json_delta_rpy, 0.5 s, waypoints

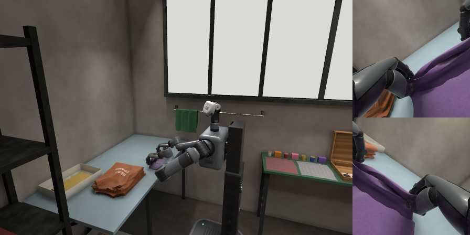R 628 -181 853, 38 16 -91, 91 11 40, 0, tips 17 42 121, 25 59 125, 6 58 124, -13 54 121. L 606 13 851, 41 -1 -91, -90 -12 -41, 4, tips 18 -41 121, 25 -62 124, 6 -61 125, -13 -57 121. Base. Camera -263 1351 1680, 40 -88 -26, -91 -42 -1

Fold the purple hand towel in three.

{"right": {"position": {"x": -19.2, "y": -4.5, "z": -0.6}, "rotation": {"roll": 2.4, "pitch": -12.2, "yaw": 0.1}, "thumb": {"thumb_x": 1.0, "thumb_y": 11.0, "thumb_z": -4.0}, "index": {"index_x": -1.0, "index_y": -12.1, "index_z": -4.1}, "middle": {"middle_x": 0.0, "middle_y": -5.0, "middle_z": -2.0}, "ring": {"ring_x": 0.1, "ring_y": -1.7, "ring_z": 0.0}}, "left": {"position": {"x": -16.0, "y": -3.5, "z": 0.6}, "rotation": {"roll": 1.4, "pitch": -12.1, "yaw": -0.8}, "grip": 0.00, "thumb": {"thumb_x": 0.9, "thumb_y": -8.7, "thumb_z": -3.1}, "index": {"index_x": -1.0, "index_y": 8.6, "index_z": -2.9}, "middle": {"middle_x": 0.0, "middle_y": 7.0, "middle_z": -3.0}, "ring": {"ring_x": -0.2, "ring_y": 0.2, "ring_z": 0.0}}, "base": {"forward": 0.3, "left": 0.0, "turn_left": 0.0}}
